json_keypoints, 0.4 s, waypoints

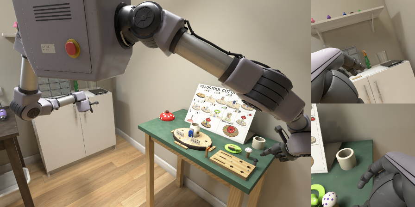R 325 -675 69, 36 56 -75, 75 -65 -13, 17, tips 15 24 125, 22 69 125, 5 44 74, -11 40 66, -27 38 60. L 500 453 108, 65 29 -70, -40 -66 -64, 96, tips 15 12 123, 26 -105 124, 5 -106 125, -16 -106 122, -40 -102 103. Base. Camera -450 -410 528, 89 31 -33, 33 -94 1
{"right": {"points": [281.9, -742.6, 158.7, 310.7, -663.0, 71.6, 338.4, -687.0, 66.7], "thumb": [15.1, 24.1, 124.7], "index": [22.4, 68.6, 125.3], "middle": [5.0, 43.6, 74.4], "ring": [-11.3, 40.1, 66.3], "little": [-27.1, 37.7, 59.8]}, "left": {"points": [421.8, 418.0, 192.1, 476.9, 414.3, 70.8, 522.8, 491.0, 144.8], "thumb": [15.0, 12.0, 123.1], "index": [25.9, -105.4, 124.4], "middle": [5.0, -106.2, 125.3], "ring": [-16.1, -106.4, 121.7], "little": [-39.7, -102.0, 103.2]}, "base": [0.0, 0.0, 0.000]}

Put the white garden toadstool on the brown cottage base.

{"right": {"points": [318.9, -687.1, 115.8, 347.6, -607.5, 28.7, 375.4, -631.4, 23.8], "thumb": [15.2, 23.9, 124.9], "index": [22.3, 68.8, 125.4], "middle": [5.0, 43.5, 74.4], "ring": [-11.3, 39.3, 66.2], "little": [-27.1, 37.7, 60.0]}, "base": [0.0, 0.1, 0.000]}
